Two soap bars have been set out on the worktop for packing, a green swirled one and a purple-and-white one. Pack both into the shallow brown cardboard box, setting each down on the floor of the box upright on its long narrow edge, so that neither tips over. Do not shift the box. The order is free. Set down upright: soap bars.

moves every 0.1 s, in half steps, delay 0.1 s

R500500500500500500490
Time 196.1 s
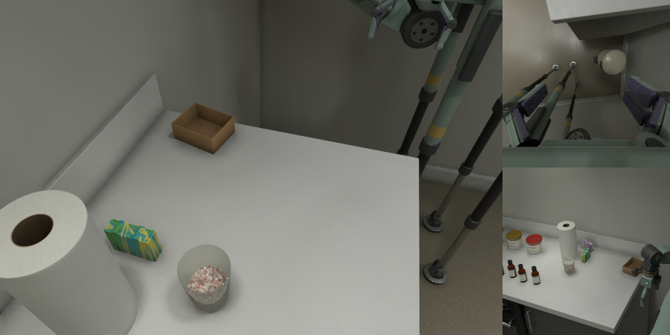C546 R577586425496600499409497542120e535563495

R486502492497500502500
R467506477490500503500
R443512461484500504500
R423514449479498507500
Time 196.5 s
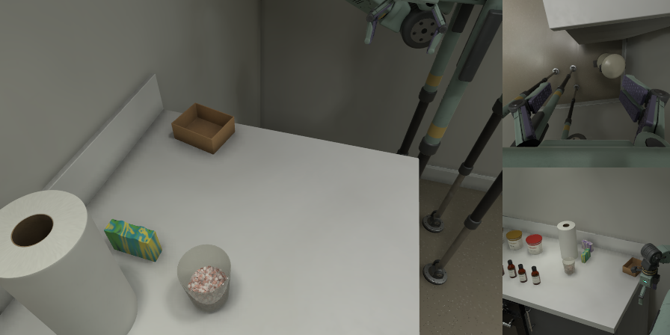C546 R571587421494600493409498542110e534566496

R413516443477498508500
R412516442475498509500e494516526
R411516440474498510500e495514528
R409514441475500512500e489528518
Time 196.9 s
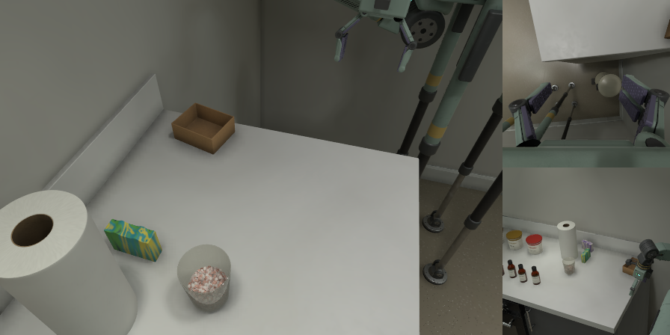C546 R552590408488596476409499541110e532571500

R408514439474500510500
R411514440474498510500
R409514441475498512500
R412514442475500512500
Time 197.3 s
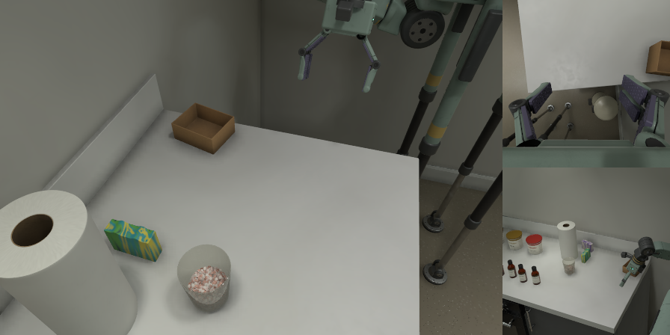C546 R533594396482590459408500540110e529579500

R411516440474500510500
R412514442474498510500
R411514440474498510500
R411514440474500510500e488552484
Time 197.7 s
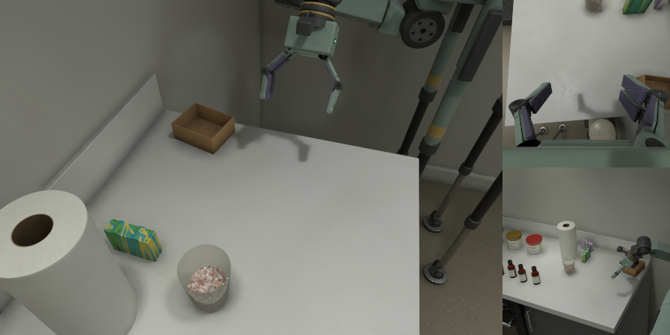C546 R514597383477580444408501539110e526588499

R411514440475500512500
R411514440475500512500
R412514442472500511500
R410514443472500511500
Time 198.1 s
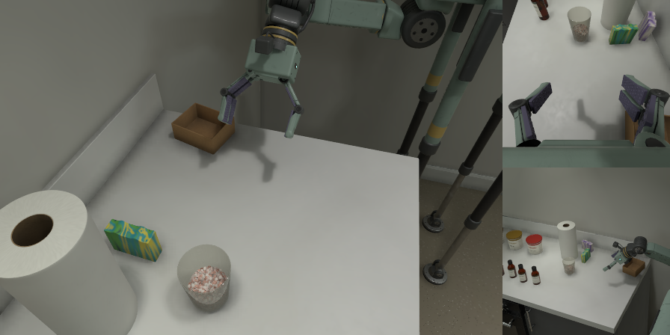C546 R495600370472566430408501538110e524598494

R412514442474500510500
R414514441475500512500
R412516442475500512500
R412516442474500510500
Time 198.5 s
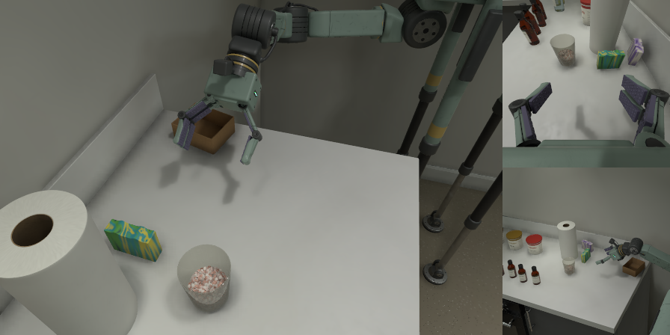C546 R476603358468550420407501537110e524607486

R412514442474500510500
R415512442475500512500
R424510451478500510500
R434512457482502508500
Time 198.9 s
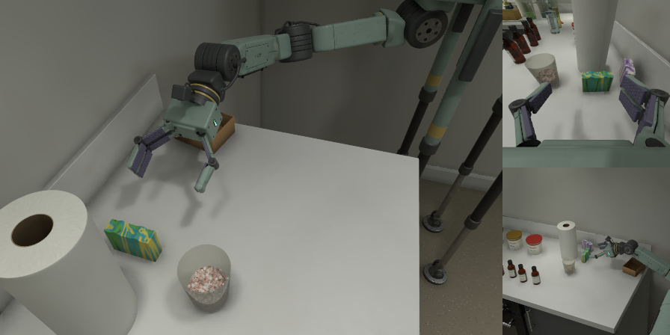C546 R458606346467534412406500535110e527613471

R453506469485502506500
R470504480490502503500
R482502489495502503500
R492500493
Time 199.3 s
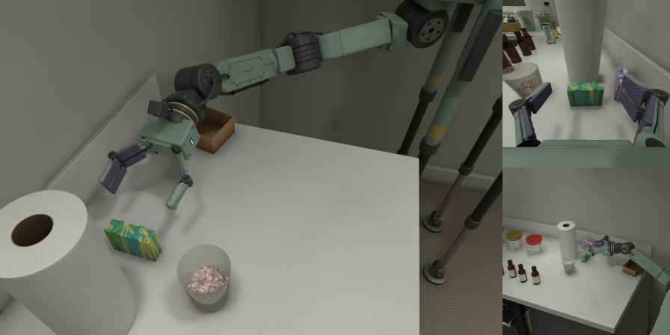C546 R451607342466527410407500536110e529613463

hold
hold
hold
R499502498500500500492
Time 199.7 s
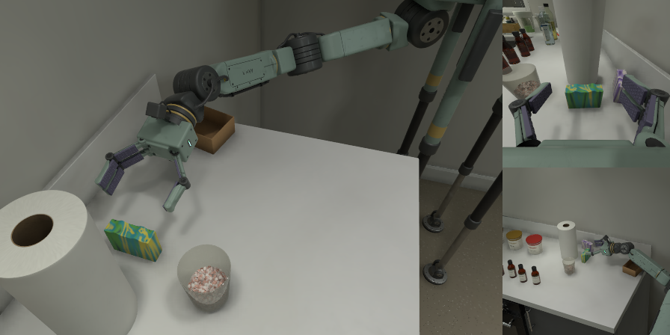C546 R450607341465526410407500536110e530613462

R497506490
R495510480502502499500
R494518473505504497500
R492526470507504496500
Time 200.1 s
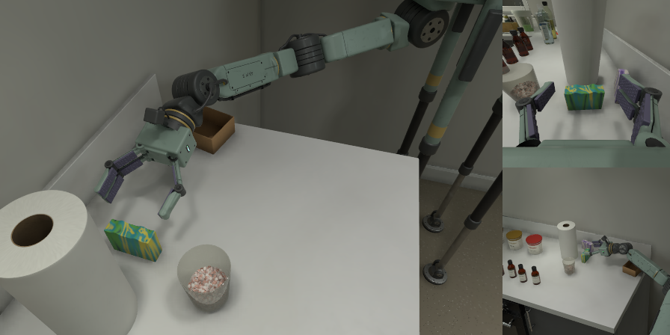C546 R449610338464528411407500537102e532611456

R491534473505504497500
R493536476505506497500
R494530485
R497524490
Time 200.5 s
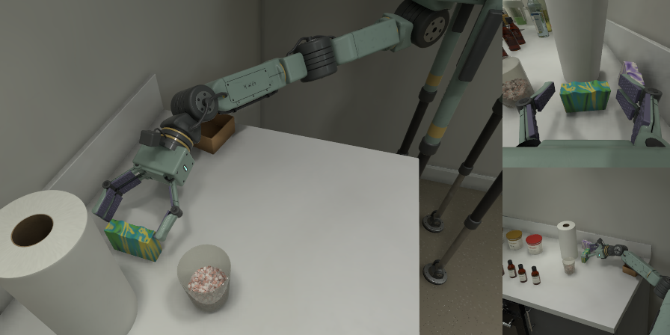C546 R448616333462532413408501540102e537608446

R497520495
R498512497
R500504500
hold
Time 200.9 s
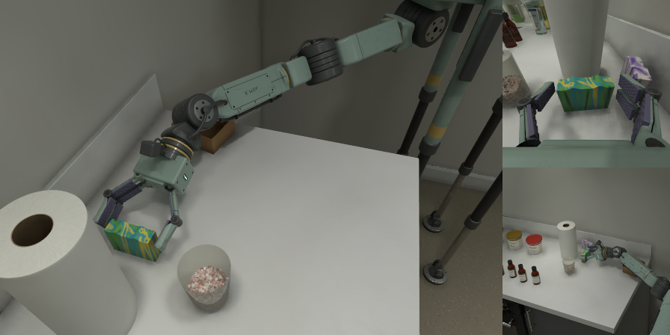C546 R447619332462532413408501540102e539608444

R500502500
hold
hold
R500500500501500502472
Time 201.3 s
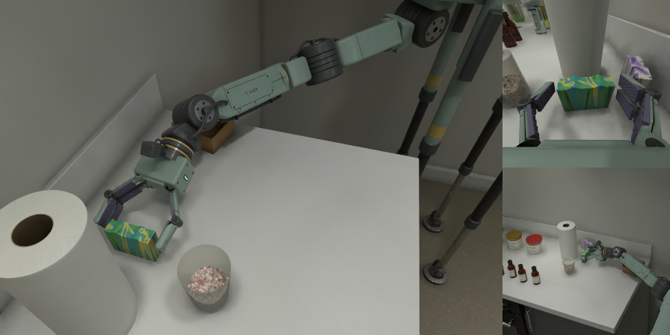C546 R447619332462532413408501540102e539608444

hold
hold
hold
hold
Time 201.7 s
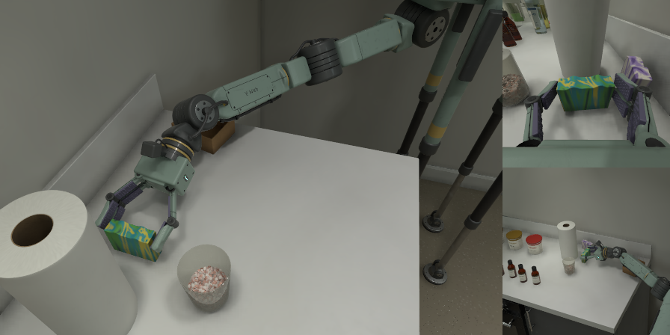C546 R447620332462532413408500540083e538609445

hold
hold
hold
R501498502
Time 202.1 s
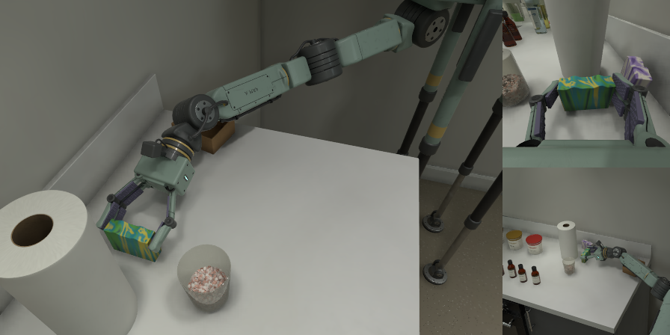C546 R447619332462532413408500540083e538609445

R510490506
R524482510
R540480514500502500500
R554486518499504498500
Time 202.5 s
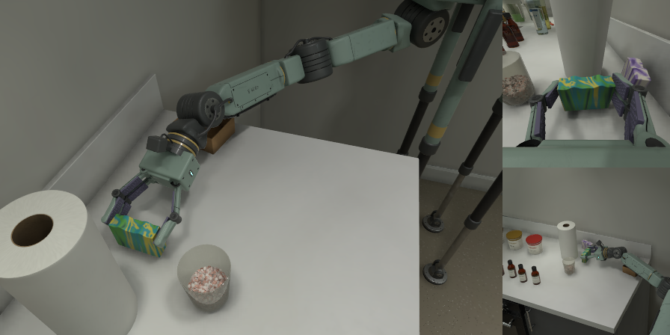C546 R452617334461532414409499542082e533613456

R567492524499504498500e469526584
R575496527500504500500
R582500527502504499500
R585498528501504497500
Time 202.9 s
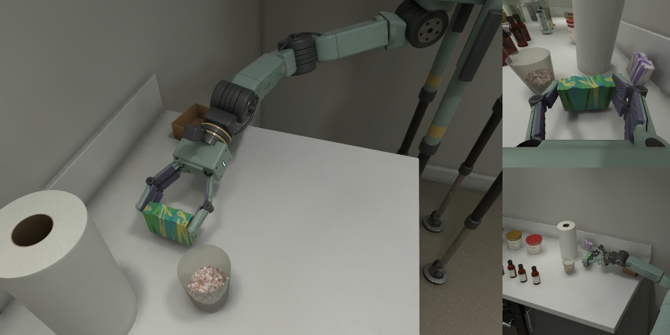C546 R467616339457532416411499545082e527618472

R580498528499506498500
R580498528500506500500
R577498527500504500500
R575498527500506500500
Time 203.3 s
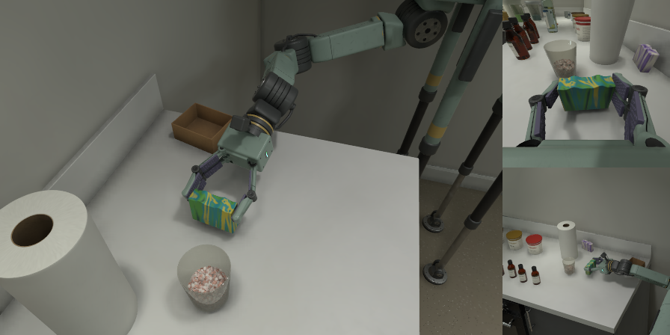C546 R485616346454532418413500549082e527625481

R568500523502506499500
R560502521502504499500
R546508516
R535514513500502500500
